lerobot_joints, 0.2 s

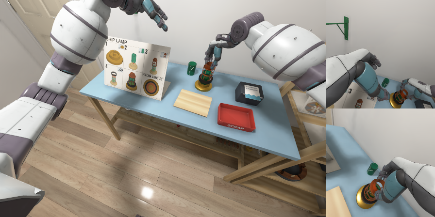R joints 103 30 -68 79 62 -65 25, 921 -61 171, -2 5 -100, 92 39 0, 37, tips 21 28 153, 34 85 155, 8 86 155. L joints 81 43 -24 104 58 -71 71, 847 204 375, 24 -73 -64, -95 -31 0, 95, tips 21 0 153, 29 -115 155, 6 -115 155. Torso joints 423. Base. Camera 214 21 570, 60 18 -78, 28 -96 0
{"right_j1.pos": 102.9, "right_j2.pos": 29.8, "right_j3.pos": -68.4, "right_j4.pos": 79.0, "right_j5.pos": 61.9, "right_j6.pos": -65.4, "right_j7.pos": 24.6, "right_grip.pos": 31, "right_thumb_x.pos": 21.2, "right_thumb_y.pos": 27.6, "right_thumb_z.pos": 152.9, "right_index_x.pos": 33.6, "right_index_y.pos": 84.8, "right_index_z.pos": 154.8, "right_middle_x.pos": 8.4, "right_middle_y.pos": 85.6, "right_middle_z.pos": 154.7, "left_j1.pos": 80.7, "left_j2.pos": 42.5, "left_j3.pos": -24.2, "left_j4.pos": 104.1, "left_j5.pos": 58.3, "left_j6.pos": -71.5, "left_j7.pos": 70.8, "left_grip.pos": 80, "left_thumb_x.pos": 21.3, "left_thumb_y.pos": -0.1, "left_thumb_z.pos": 153.5, "left_index_x.pos": 29.4, "left_index_y.pos": -115.4, "left_index_z.pos": 155.1, "left_middle_x.pos": 5.6, "left_middle_y.pos": -114.9, "left_middle_z.pos": 154.6, "t1.pos": 423.3, "forward.pos": 0.0, "left.pos": 0.0, "turn_left.pos": 0.0}

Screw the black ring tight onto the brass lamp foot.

{"right_j1.pos": 102.4, "right_j2.pos": 29.8, "right_j3.pos": -68.2, "right_j4.pos": 78.8, "right_j5.pos": 62.0, "right_j6.pos": -64.9, "right_j7.pos": 24.5, "right_grip.pos": 19, "right_thumb_x.pos": 23.5, "right_thumb_y.pos": 52.2, "right_thumb_z.pos": 146.9, "right_index_x.pos": 31.7, "right_index_y.pos": 71.9, "right_index_z.pos": 151.5, "right_middle_x.pos": 9.0, "right_middle_y.pos": 74.3, "right_middle_z.pos": 151.3, "left_j1.pos": 80.7, "left_j2.pos": 42.5, "left_j3.pos": -24.2, "left_j4.pos": 104.1, "left_j5.pos": 58.3, "left_j6.pos": -71.5, "left_j7.pos": 70.8, "left_grip.pos": 79, "left_thumb_x.pos": 21.6, "left_thumb_y.pos": -0.6, "left_thumb_z.pos": 153.5, "left_index_x.pos": 29.9, "left_index_y.pos": -114.8, "left_index_z.pos": 155.0, "left_middle_x.pos": 5.7, "left_middle_y.pos": -114.2, "left_middle_z.pos": 154.6, "t1.pos": 423.4, "forward.pos": 0.2, "left.pos": 0.0, "turn_left.pos": 0.0}
